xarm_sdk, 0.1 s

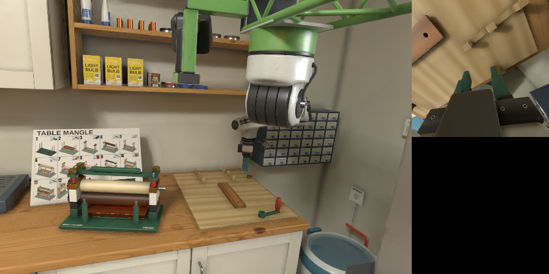R 932 -213 982, 0 1 -100, 93 -37 0, 42. Base. Camera -210 300 1423, 94 -25 -23, -24 -97 6
arm.set_servo_cartesian([931.5, -213.2, 982.3, -179.8, -0.3, 68.3])
arm.set_gripper_position(384)
base.move(0.0, 0.0, 0.0)

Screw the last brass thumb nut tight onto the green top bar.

arm.set_servo_cartesian([951.2, -246.5, 970.5, -180.0, -0.3, 75.5])
